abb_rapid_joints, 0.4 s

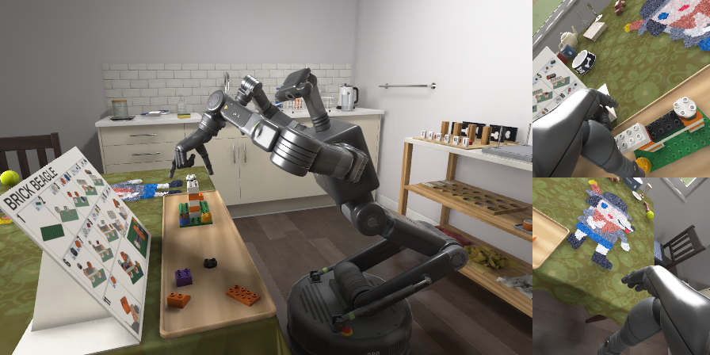R joints 147 62 -79 120 -86 98 -122, 474 -244 205, 0 0 -100, 100 0 0, 96, tips 15 -12 123, 21 106 124, 4 106 125, -13 107 122, -28 104 102. L joints 135 47 -85 103 77 -91 63, 604 208 151, 0 0 -100, -99 -14 0, 72, tips 15 12 123, 15 -106 124, 6 -44 75, -10 -40 66, -21 -39 59. Torso joints 66. Base. Camera 507 1195 403, -13 -96 -27, -99 14 -2
T_ROB_R: MoveAbsJ [146.8,61.8,-79.0,120.1,-86.4,98.4,-121.5], vmax, fine, tool0;
T_ROB_R: g_MoveTo 96.0;
T_ROB_R: Set_thumb [15.0,-12.0,123.1];
T_ROB_R: Set_index [21.1,105.7,124.2];
T_ROB_R: Set_middle [4.0,106.3,125.3];
T_ROB_R: Set_ring [-12.5,106.7,121.6];
T_ROB_R: Set_little [-28.1,104.4,102.2];
T_ROB_L: MoveAbsJ [134.8,46.8,-85.2,103.1,76.6,-90.8,62.5], vmax, fine, tool0;
T_ROB_L: g_MoveTo 71.8;
T_ROB_L: Set_thumb [15.0,12.1,122.8];
T_ROB_L: Set_index [14.9,-105.8,123.6];
T_ROB_L: Set_middle [6.3,-43.5,74.7];
T_ROB_L: Set_ring [-10.2,-40.2,65.8];
T_ROB_L: Set_little [-21.0,-39.4,59.4];
Set_torso [65.6];
Set_base [0.0,0.0,0.0];

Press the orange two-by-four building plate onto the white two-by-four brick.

T_ROB_R: MoveAbsJ [146.9,61.8,-79.0,120.1,-86.4,98.4,-121.4], vmax, fine, tool0;
T_ROB_L: MoveAbsJ [137.1,49.9,-83.6,102.3,78.2,-94.3,60.4], vmax, fine, tool0;
T_ROB_L: g_MoveTo 49.6;
T_ROB_L: Set_thumb [15.0,-5.6,121.2];
T_ROB_L: Set_index [15.0,-93.6,125.0];
T_ROB_L: Set_middle [6.2,-43.6,75.2];
T_ROB_L: Set_ring [-10.3,-40.2,65.4];
T_ROB_L: Set_little [-20.9,-39.7,59.3];
